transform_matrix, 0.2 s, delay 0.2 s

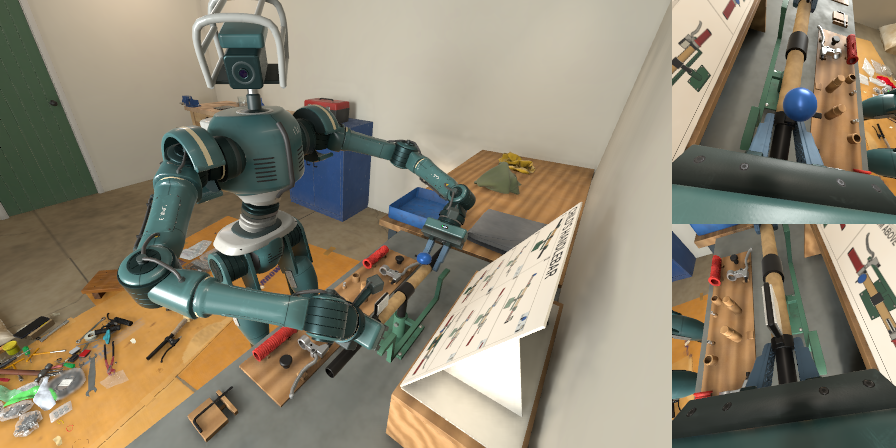R 535 -139 145, -2 70 -71, 100 3 1, 28. L 534 144 147, -1 -70 -71, -100 0 2, 28. Base. Camera 769 -539 656, -56 67 -49, 77 64 0
right matrix: -0.024 1.000 -0.015 0.535 0.711 0.028 0.702 -0.139 0.702 0.006 -0.712 0.145; gripper: 0.028
left matrix: 0.019 -1.000 -0.012 0.534 -0.715 -0.005 -0.699 0.144 0.699 0.022 -0.715 0.147; gripper: 0.028
base: 0.000 0.000 0.000

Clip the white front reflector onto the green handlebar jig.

right matrix: -0.034 0.999 -0.017 0.535 0.693 0.036 0.721 -0.136 0.721 0.013 -0.693 0.146; gripper: 0.018
left matrix: 0.011 -1.000 -0.014 0.534 -0.691 0.003 -0.723 0.141 0.723 0.018 -0.691 0.149; gripper: 0.018
